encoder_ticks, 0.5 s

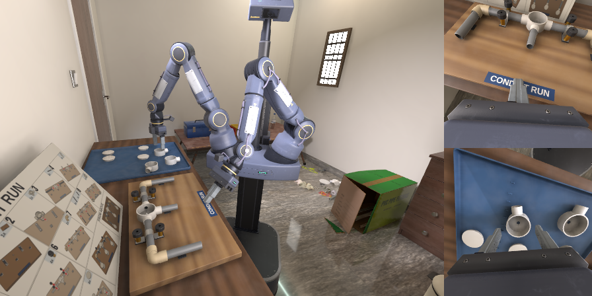R joints 57 9 -37 118 11 35 -67, 59 -537 62, 0 0 -100, 54 84 0, 73. L joints -63 64 -33 114 -26 -26 34, 443 -130 35, 51 -47 -72, -67 -74 1, 0. Torso joints 533. Base. Camera 1032 40 478, -91 -19 -36, -22 97 4
2692,2155,1629,3388,2172,2446,1282,73,1327,2772,1678,3346,1752,1757,2435,0,533,0,0,2048

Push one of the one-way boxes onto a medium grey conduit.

2740,2223,1666,3394,2257,2386,1208,73,1340,2783,1691,3343,1739,1785,2441,0,532,0,0,2048
